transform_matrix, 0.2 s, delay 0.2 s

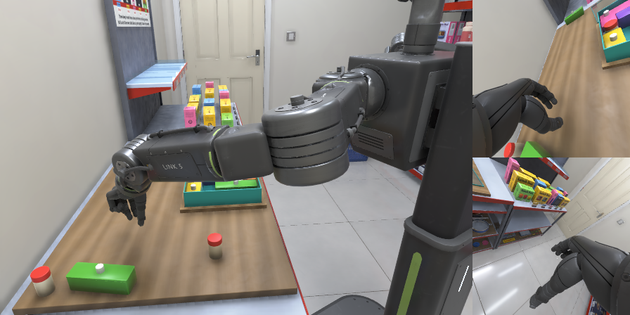R 417 -336 242, 0 0 -100, 100 0 0, 81, tips 13 -10 103, 18 89 104, 3 90 105, -11 90 102, -24 88 86. L 226 629 109, 1 -1 -100, -97 -25 -1, 25, tips 13 -21 104, 20 -58 105, 5 -58 106, -8 -33 55, -17 -33 50. Base. Camera -367 704 490, 80 -45 -40, -49 -87 -2
right matrix: 0.000 1.000 -0.001 0.417 1.000 0.000 -0.001 -0.336 -0.001 -0.001 -1.000 0.242; gripper: 0.081; thumb: 0.013 -0.010 0.103; index: 0.018 0.089 0.104; middle: 0.003 0.090 0.105; ring: -0.011 0.090 0.102; little: -0.024 0.088 0.086
left matrix: 0.247 -0.969 0.010 0.226 -0.969 -0.247 -0.007 0.629 0.009 -0.008 -1.000 0.109; gripper: 0.025; thumb: 0.013 -0.021 0.104; index: 0.020 -0.058 0.105; middle: 0.005 -0.058 0.106; ring: -0.008 -0.033 0.055; little: -0.017 -0.033 0.050
base: 0.000 0.000 0.000

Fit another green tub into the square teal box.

right matrix: 0.000 1.000 -0.002 0.417 1.000 0.000 -0.001 -0.335 -0.001 -0.002 -1.000 0.242
left matrix: 0.646 -0.763 0.000 0.170 -0.763 -0.646 -0.001 0.708 0.001 0.001 -1.000 0.097; gripper: 0.024; little: -0.018 -0.033 0.050
